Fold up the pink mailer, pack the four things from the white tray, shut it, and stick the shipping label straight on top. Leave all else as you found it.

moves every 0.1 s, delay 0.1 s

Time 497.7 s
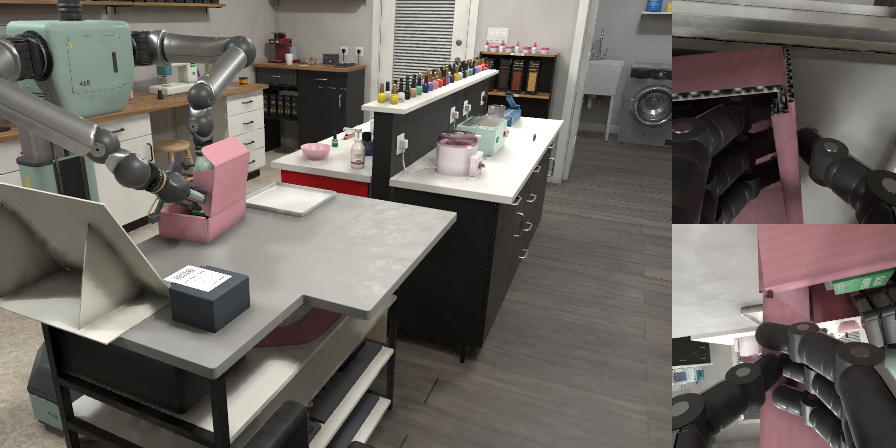C521 R413618584543553573416495553000t500491642i523494641m500503646r477497642e311541543 L409642649512599494545500589004t500515645i523490647m500493646r477496645e422537714

R494500490i500499500
R494500489t500494503i500510505m500501501r500509505
R496500493t500497503i500511505r500508505
Rt500499502
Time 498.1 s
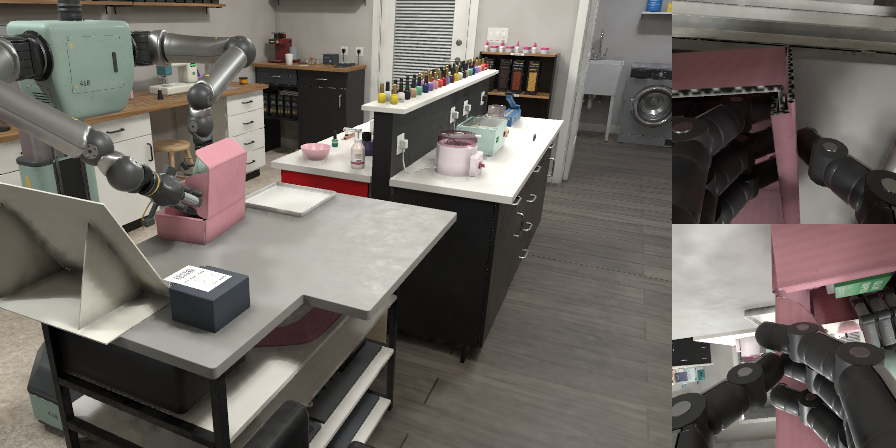C521 R411619578543553573416494553000t500488644i523499645m500504647r477502645e309541542 L409642649513599494546500589004t500514645i523490647m500493646r477496645e422537714

Rt500502501
Rt500504501
R499499501t500504500 Lt500478490m500512495r500510495
Rt500505500
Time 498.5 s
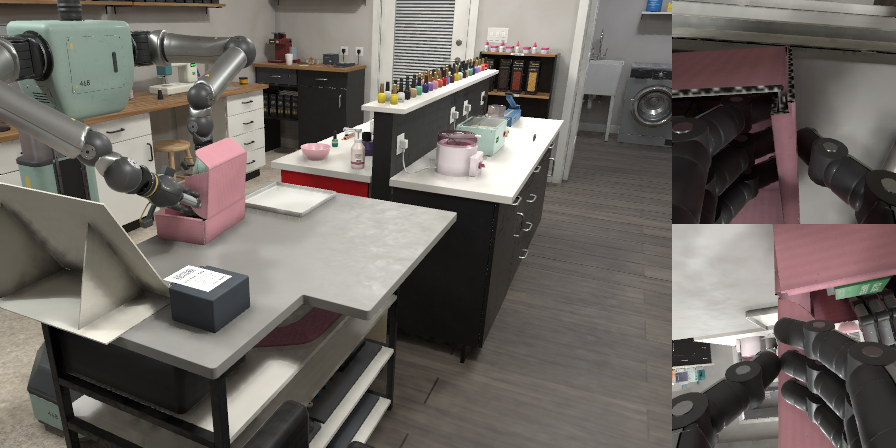C521 R411619579543553573415494553000t500490645i523504646m500506647r477504647e309541542 L409642649512599494546500589004t500514645i523490647m500493646r477496645e422537714

Rt500509496i500496498m500494497r500496498
Rt500516491i500492496m500490495r500492496
Rt500520488i500489495m500486494r500489495
R499499501
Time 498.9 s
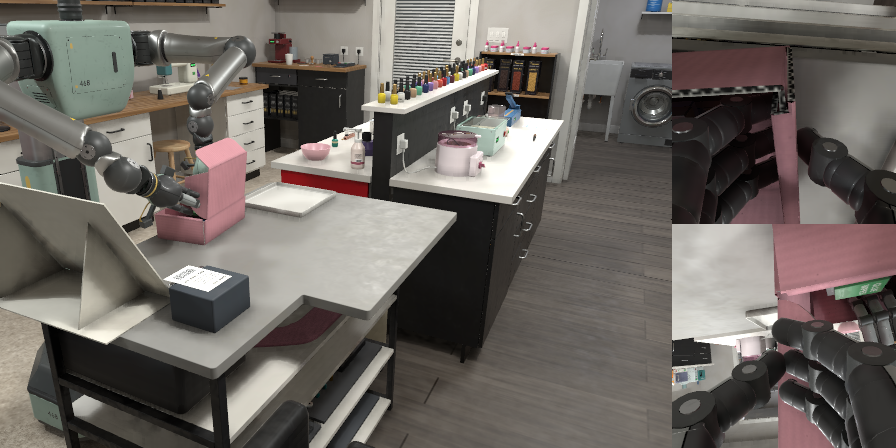C521 R411619578543553573416494553000t500495643i523497643m500507647r477498643e309541542 L409642649513599494546500589004t500514645i523490647m500493646r477496645e422537714

Rm500485493
Ri500498499r500498499
Rt500514492i500501500m500485493r500501500
Rr500501500
Rt500514491i500501500m500484493r500501500
Rt500515491i500499500r500499500
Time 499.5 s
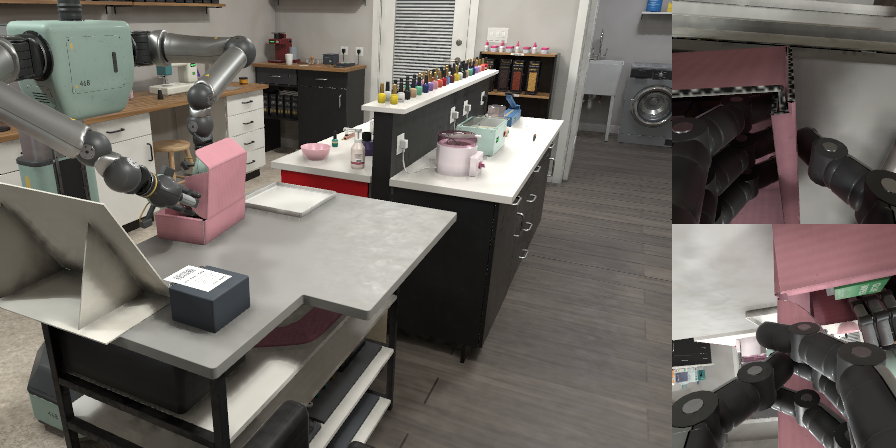C521 R410619578543553573416494553000t500497642i523494641m500508648r477494642e309541542 L409642649513599494546500589004t500514645i523490647m500493646r477496645e422537714

R498499501500502500500t500513493i500501501m500486494r500501501 L499500501500501500500
R496497498499508499500t500497498i500515504m500500497r500515504 L499500501500503500500
R494496495499514499500t500478502i500531505m500518499r500531505 L499500501500504500500
R492495493499516499500t500471503i500535504m500526500r500535504 L499500501500504500500t500479490m500512494
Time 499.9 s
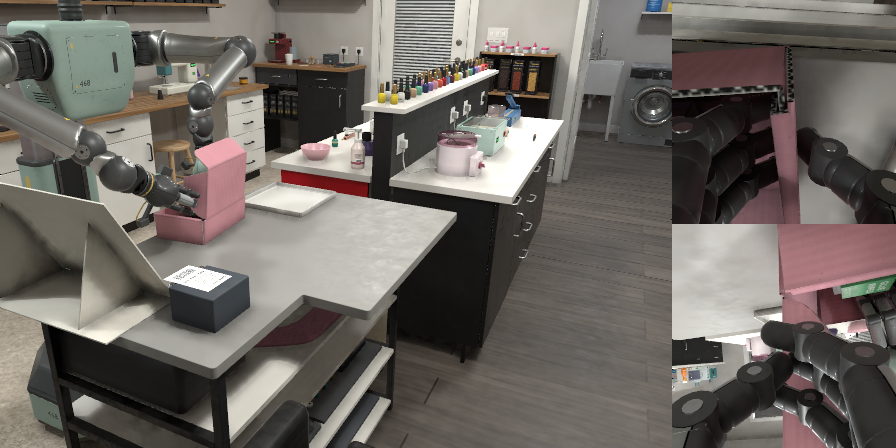C521 R409618577551553568422495562000t500493642i523505645m500511646r477505645e302542540 L408642649512599494548500588004t500514645i523490647m500493646r477496645e422537714

R493496493499515499500m500523500 L499500501500505500500
R494495494499515499500t500478501i500518500m500515499r500518500 L500500501500505500500
R494496494499516499500t500487500i500510500m500507499r500510500 L500500501500505500500
R493496494499516499500 L500500501500504500500
